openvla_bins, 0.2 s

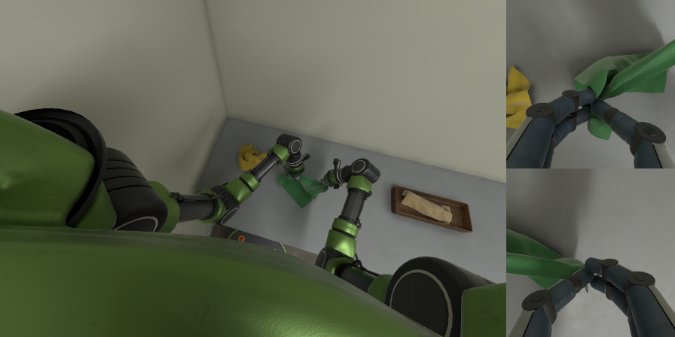R 364 69 880, 18 26 95, 98 -1 -18, 0, tips 0 -5 146, 12 3 146, -12 6 147. L 185 22 912, 5 26 96, 52 82 -24, 0, tips 0 9 145, 12 -4 147, -12 -4 146. Base. Head 18 66. Camera 1804, 0 -41 -91

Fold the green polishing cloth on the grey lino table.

131 123 141 126 125 129 1 128 128 128 128 128 128 128 128 128 131 123 142 126 128 129 0 128 128 128 128 128 128 128 128 128 128 128 128 128 128
